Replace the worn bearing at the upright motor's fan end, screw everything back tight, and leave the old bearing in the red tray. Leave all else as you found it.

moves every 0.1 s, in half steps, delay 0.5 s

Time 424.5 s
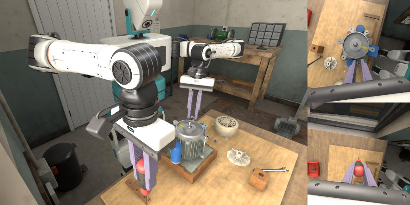C529 R495587319500600500429500571028e435525364 L541605407493598481405499531019e600548472

L500500500509394521500e500494500
L500500500508394523500
L500500500508394520500
L500500500508394520500
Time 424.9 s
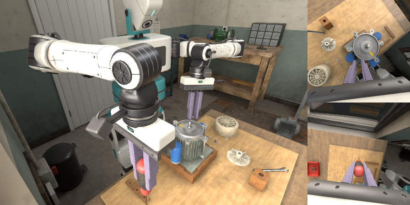C529 R495587319500600500429500571028e435525364 L540605407493598480412484456019e600548472

L500500500508394520500
L500500500507394522500e500492503
L500500500507394522500
L500500500509394521500
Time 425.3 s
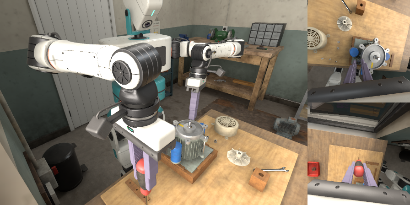C529 R495587319500600500429500571028e435525364 L541605407492598480475479405019e600547472

L500500500509394521500
L500500500507396522500
L499500502507396522500e500496503
L500500500508394523500
